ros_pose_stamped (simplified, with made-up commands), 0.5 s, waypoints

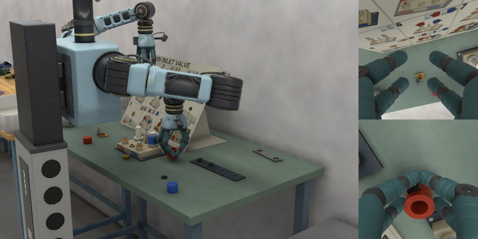R 312 -91 812, -1 0 -100, -96 29 1, 0, tips 19 -4 131, 19 7 131, -19 25 131, -19 -22 131. L 402 284 1033, 0 0 -100, -17 -99 0, 24, tips 19 20 131, 19 -20 131, -19 -19 131, -19 19 131. Base. Camera -462 -1439 1354, 49 83 -27, 86 -51 -1
right_pose: {position: {x: 0.3119, y: -0.0910, z: 0.8115}, orientation: {x: 0.597, y: -0.802, z: -0.001, w: 0.004}}
right_gripper: {position: 0.0000}
right_thumb: {thumb_x: 0.0187, thumb_y: -0.0043, thumb_z: 0.1309}
right_index: {index_x: 0.0186, index_y: 0.0074, index_z: 0.1311}
right_middle: {middle_x: -0.0186, middle_y: 0.0248, middle_z: 0.1310}
right_ring: {ring_x: -0.0186, ring_y: -0.0223, ring_z: 0.1311}
left_pose: {position: {x: 0.4015, y: 0.2837, z: 1.0332}, orientation: {x: 0.996, y: -0.086, z: 0.001, w: 0.001}}
left_gripper: {position: 0.0237}
left_thumb: {thumb_x: 0.0186, thumb_y: 0.0199, thumb_z: 0.1310}
left_index: {index_x: 0.0186, index_y: -0.0200, index_z: 0.1312}
left_middle: {middle_x: -0.0186, middle_y: -0.0195, middle_z: 0.1312}
left_ring: {ring_x: -0.0186, ring_y: 0.0192, ring_z: 0.1313}
base: {forward: 0.0000, left: 0.0000, turn_left: 0.000}

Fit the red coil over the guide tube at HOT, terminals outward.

right_pose: {position: {x: 0.3127, y: -0.0908, z: 0.8316}, orientation: {x: 0.597, y: -0.802, z: -0.001, w: 0.004}}
right_thumb: {thumb_x: 0.0187, thumb_y: 0.0026, thumb_z: 0.1278}
right_index: {index_x: 0.0186, index_y: -0.0039, index_z: 0.1255}
right_middle: {middle_x: -0.0186, middle_y: 0.0127, middle_z: 0.1274}
right_ring: {ring_x: -0.0186, ring_y: -0.0100, ring_z: 0.1276}
left_gripper: {position: 0.0239}
left_thumb: {thumb_x: 0.0186, thumb_y: 0.0200, thumb_z: 0.1318}
left_middle: {middle_x: -0.0186, middle_y: -0.0191, middle_z: 0.1314}
left_ring: {ring_x: -0.0186, ring_y: 0.0195, ring_z: 0.1313}
